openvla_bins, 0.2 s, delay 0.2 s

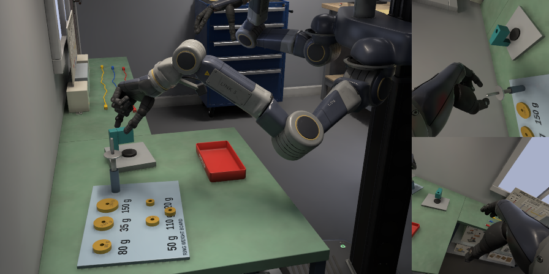R 32 -333 1470, -19 97 15, -98 -17 -14, 96, tips 15 -12 123, 21 106 124, 4 106 125, -13 107 122, -28 104 102. L -199 -28 1097, -49 87 -5, 62 31 -72, 17, tips 15 -24 124, 15 -69 125, 6 -44 74, -10 -40 66, -21 -39 60. Base. Camera 583, 0 -92 -39

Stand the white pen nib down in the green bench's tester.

128 128 128 128 128 128 255 128 128 128 128 128 128 128 128 128 128 128 128 128 128 128 121 139 128 128 128 128 32 128 128 128 128 128 128 128 128 128 128 127 128 128 128 128 128 128 128
